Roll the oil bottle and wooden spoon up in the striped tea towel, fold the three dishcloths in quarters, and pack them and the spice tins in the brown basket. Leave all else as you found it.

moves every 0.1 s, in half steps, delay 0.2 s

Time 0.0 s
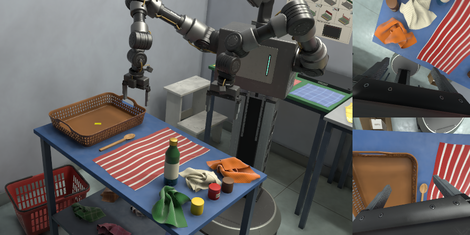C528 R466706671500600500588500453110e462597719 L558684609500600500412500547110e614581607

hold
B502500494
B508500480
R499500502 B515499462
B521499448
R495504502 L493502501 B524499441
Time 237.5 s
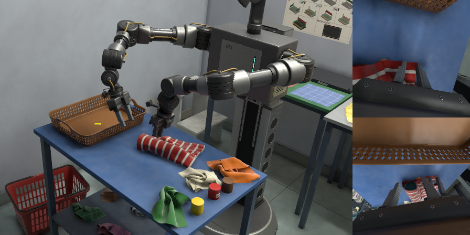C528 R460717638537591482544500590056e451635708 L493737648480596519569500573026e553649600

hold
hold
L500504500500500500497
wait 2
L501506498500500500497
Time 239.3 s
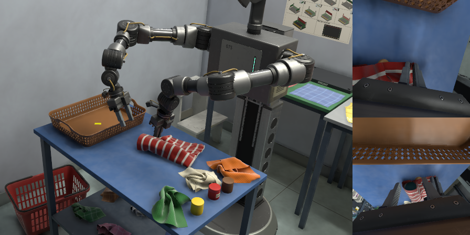C528 R460717638537591482544500590056e451635708 L493737648480596519569500573005e553649600

hold
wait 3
L502506501500500500507
hold
L500504500
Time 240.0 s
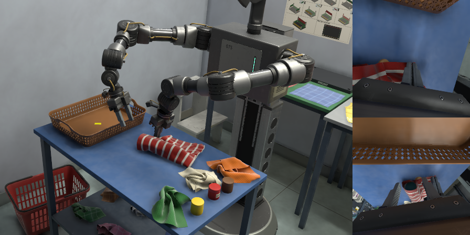C528 R460716638537591482544500590056e451635708 L492737648480596519568500573002e553649600

hold
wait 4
L501496498500500500490
L503492495
L504490493
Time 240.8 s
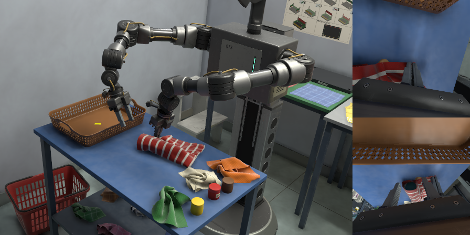C528 R460716638537591482544500590056e451635708 L492737648480596519568500573003e553649600

L506486494
L511484488
L515484481
L517482477
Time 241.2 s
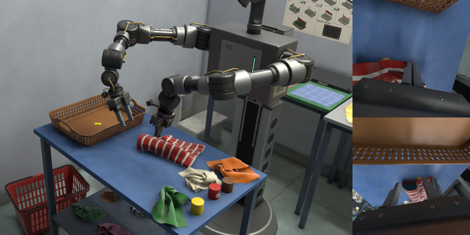C528 R460717638537591482544500590056e451635708 L493735646479596519568500573002e554648598

L517482477
L516482479
L515484481
L511490488
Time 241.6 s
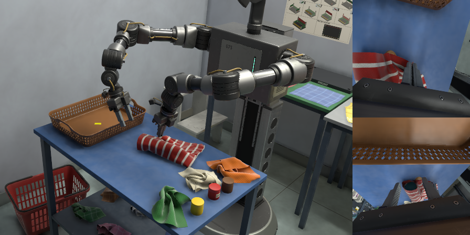C528 R460717638537591482544500590056e451635708 L496731642479596519568500573002e556645593

hold
hold
hold
R509506500 L504500497499500502500
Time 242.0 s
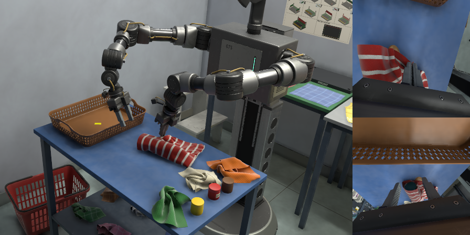C528 R460717638537591482544500590056e451635708 L499729639479596519568500573002e558644589

R519512499 L508498493499500506500
R523514499 L509498491500500509500
R524512497 L509498491501502507500
R522512498 L509498491501502507500
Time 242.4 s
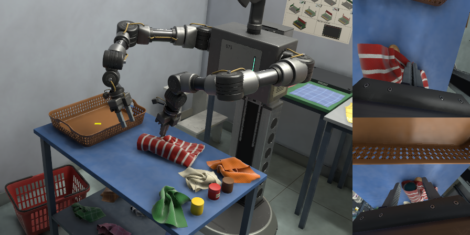C528 R462718638537591482544500590056e451636708 L499729639478596518568502573002e559644588

R521514500 L508498493499500506500
R521514500 L510498494499500506500
R522512498 L509498491501500507500
R522512498 L509498491500500509500
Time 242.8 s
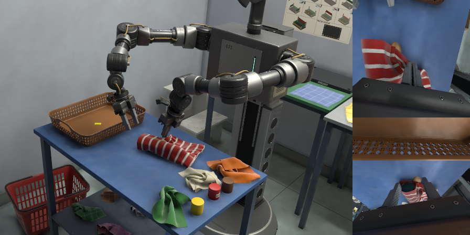C528 R467721637537591482544500590056e451638709 L501729637473594519569506573002e562644584

R523514499 L509498491500500509500
R523514499 L511498492499502506500
R522512498 L508496493499502506500
R519512499 L508496493501500507500
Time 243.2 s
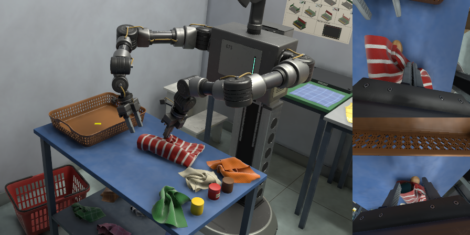C528 R471724637537591482544500590056e451641709 L503728635467593518568510573002e566645579

R521512500 L510498494501500507500e515500485
R514508499 L506500494e507496490
hold
hold
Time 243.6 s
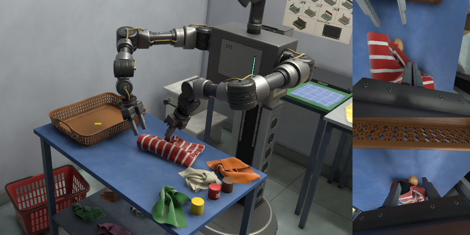C528 R476727637537591482544500590056e451643708 L505728633463591519568513572002e569645576

L500496500
hold
hold
hold
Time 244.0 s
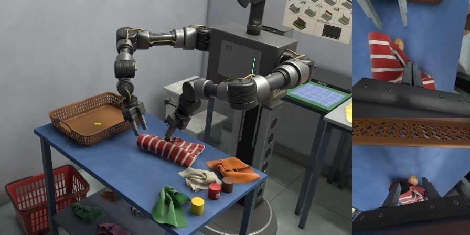C528 R476727637537591482544500590056e451643708 L505728633462591519568514572002e569645576

hold
hold
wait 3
L500500500
hold
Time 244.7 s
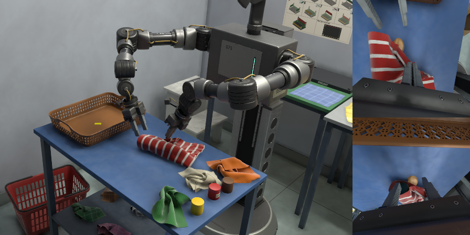C528 R476727637537591482544500590056e451644708 L505728633462591519568514572002e569645576

hold
R502502501501502503500
R507516499502510508500
R515530497507518513500
R521536495509522516500
R521534495509522516500
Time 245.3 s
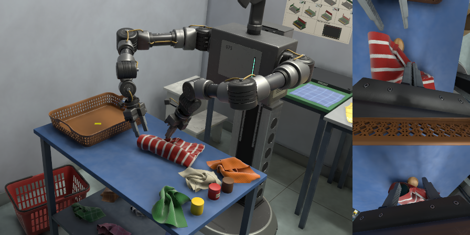C528 R477729637532593482549500587056e451644708 L505728633462591519568514572002e569645576

R516528495e507508479
R513520493501504503500
R511510492
R512504495
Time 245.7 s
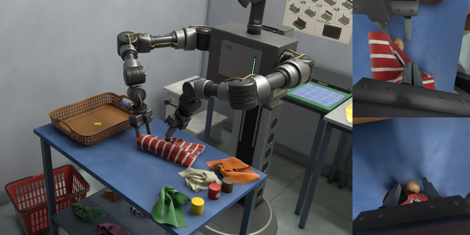C528 R481736635522596483559500581056e452647703 L505727633462591519568514572002e569645576

R511500492
R511500492
hold
hold
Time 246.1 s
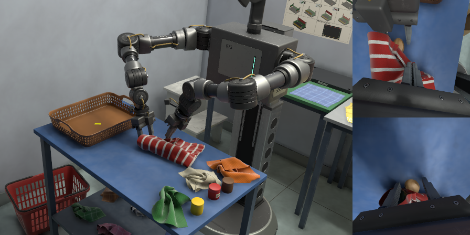C528 R483737634522596483559500581056e453648701 L505728633462591519568514572002e569645576

hold
hold
hold
hold
R501500498500500500460
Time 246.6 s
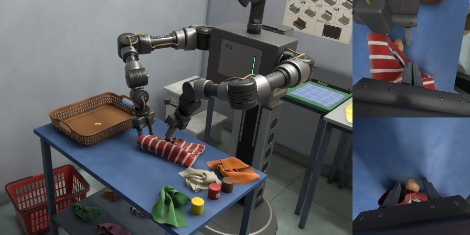C528 R484737634522596483559501581056e453648700 L505728633462591519568514572002e569645576

R501500498500500500460
R502500501500500500460
R502500501500500500463
hold
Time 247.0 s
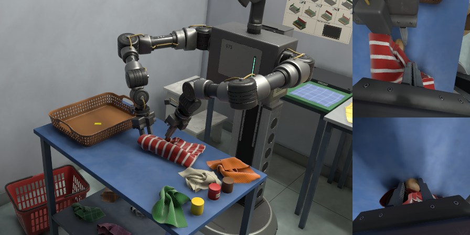C528 R484737633522596483559501581031e453648700 L505728633462591519568514572002e569645576

R502508501
hold
hold
hold
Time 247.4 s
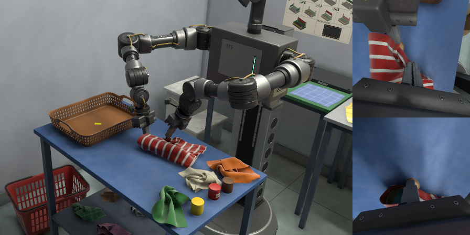C528 R484736633522596483559501581000e453648700 L505728633462591518568514572002e569645576

R500506500
R500502500502500501500
R503502499506498506500
R504502497509494512500
R504504497510492515500
R505504498510492515500
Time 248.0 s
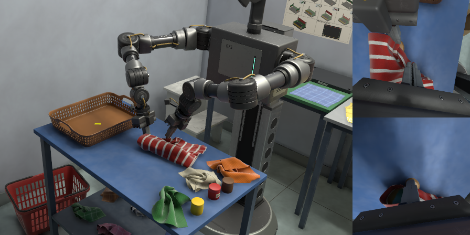C528 R484736633521597485559500581000e454647699 L505728633462591519568514572002e569645576

R506504497510492515500
R505504496510492515500
hold
hold
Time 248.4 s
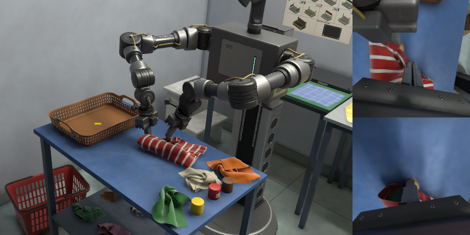C528 R485736633511599493554500584000e457644691 L505727633462591518568514572002e569645576

R500504500502500501500
hold
hold
hold
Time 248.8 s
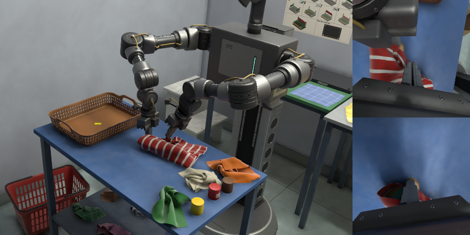C528 R485736633507600496552500585000e458644687 L505728633462591519568514572002e569645576

R503506499
hold
hold
R503504499
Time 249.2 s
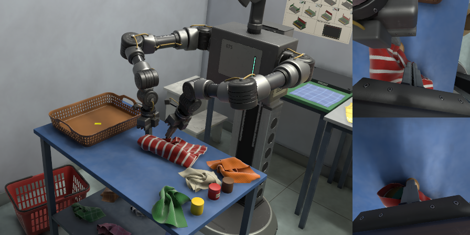C528 R485736633507600496552500585000e458644687 L505728633462591519568514572002e569645576

hold
hold
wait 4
R500506500
R497506501
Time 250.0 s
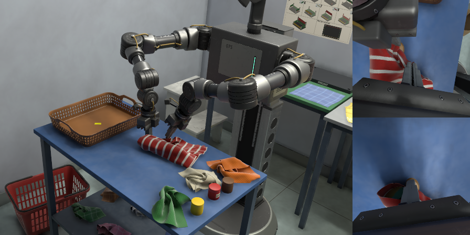C528 R485736633507600496552500585000e458643687 L505728633462591519568514572002e569645576

R493506505
R490506506
R489506508
R486506509
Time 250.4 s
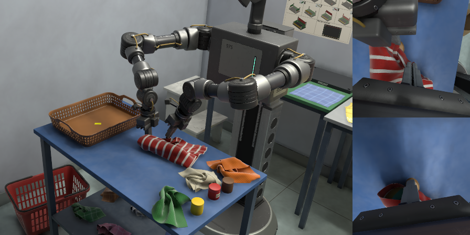C528 R484736633507600496552500585000e458644688 L505727633462591519568514572002e569645576

R486506509
hold
hold
hold
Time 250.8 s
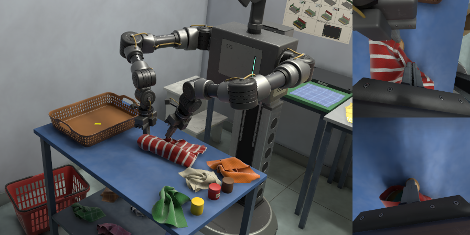C528 R482736634507600496552500585000e457644690 L505727633462591519568514572002e569645576

hold
R495504504
R490506506
R487506507
R486506509
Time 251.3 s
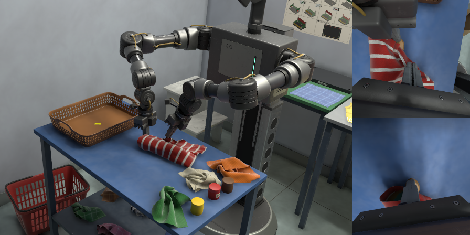C528 R482736635507600496552500585000e457643690 L505728633462591519568514572002e569645576

R485506510
R485506510
R487504507
R487502507
